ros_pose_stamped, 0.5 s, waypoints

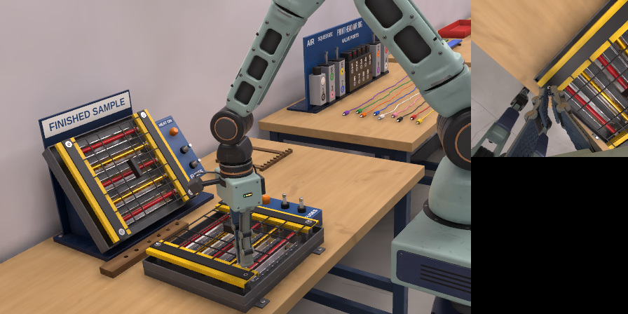R 412 161 112, -1 0 -100, 87 -50 -1, 8. Base. Camera -240 946 714, 60 -72 -36, -79 -61 -8
pose: {position: {x: 0.4121, y: 0.1609, z: 0.1118}, orientation: {x: -0.865, y: -0.501, z: 0.002, w: 0.002}}
gripper: {position: 0.0081}
base: {forward: 0.0000, left: 0.0000, turn_left: 0.000}

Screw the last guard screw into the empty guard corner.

pose: {position: {x: 0.4122, y: 0.1621, z: 0.1006}, orientation: {x: -0.865, y: -0.502, z: 0.002, w: 0.001}}
gripper: {position: 0.0060}
base: {forward: 0.0001, left: 0.0001, turn_left: 0.000}
